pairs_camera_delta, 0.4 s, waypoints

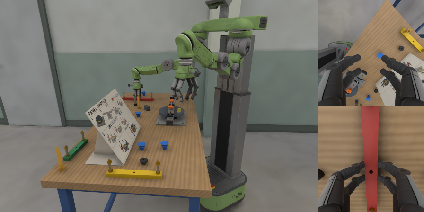R -200 -75 1883, 2 94 33, 14 -33 93, 23, tips 19 -19 146, 18 20 146, -18 20 146, -18 -19 146. L 122 -43 948, 2 94 34, -84 20 -50, 48, tips 18 32 147, 18 -32 147, -18 -32 147, -18 32 147. Base. Camera 572, -2 -94 -33

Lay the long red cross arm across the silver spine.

R: position x=+7 y=-47 z=-38 rotation rx=-0.5 ry=+0.1 rz=-0.2 grip=-15 thumb thumb_x=+0 thumb_y=+26 thumb_z=-13 index index_x=+0 index_y=-37 index_z=-20 middle middle_x=+0 middle_y=-37 middle_z=-20 ring ring_x=+0 ring_y=+36 ring_z=-20 | L: position x=+0 y=+0 z=+0 grip=+1 thumb thumb_x=+0 thumb_y=+0 thumb_z=+0 index index_x=+0 index_y=+0 index_z=+0 middle middle_x=+0 middle_y=+0 middle_z=+0 ring ring_x=+0 ring_y=+1 ring_z=+0 | base forward=+0 left=+0 turn_left=+0.0
